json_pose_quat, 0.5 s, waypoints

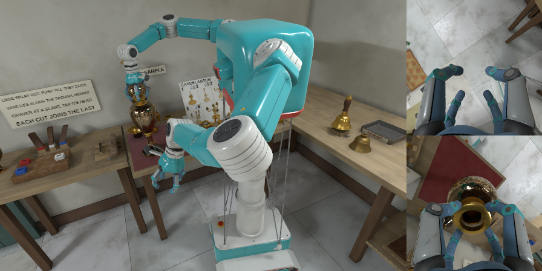R 520 -224 335, 1 0 -100, 99 11 1, 59, tips 0 -38 122, 33 0 122, 0 35 122, -39 0 122. L 394 282 204, 34 -1 -94, 42 -90 16, 56, tips 0 35 123, 34 0 123, 0 -34 123, -34 0 123. Base. Camera 294 861 735, -6 -85 -53, -99 12 -9
{"right": {"position": [0.520, -0.224, 0.335], "rotation": [0.003, 0.669, 0.744, 0.003], "gripper": 0.059, "thumb": [0.000, -0.038, 0.122], "index": [0.033, 0.000, 0.122], "middle": [0.000, 0.035, 0.122], "ring": [-0.039, 0.000, 0.122]}, "left": {"position": [0.394, 0.282, 0.204], "rotation": [0.043, 0.959, 0.224, 0.167], "gripper": 0.056, "thumb": [0.000, 0.035, 0.123], "index": [0.034, 0.000, 0.123], "middle": [0.000, -0.034, 0.123], "ring": [-0.034, 0.000, 0.123]}, "base": [0.000, 0.000, 0.000]}

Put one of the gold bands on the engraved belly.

{"right": {"position": [0.519, -0.224, 0.321], "gripper": 0.044, "thumb": [0.000, -0.012, 0.113], "index": [0.000, 0.000, 0.107], "middle": [0.000, 0.000, 0.106], "ring": [-0.006, 0.000, 0.110]}}
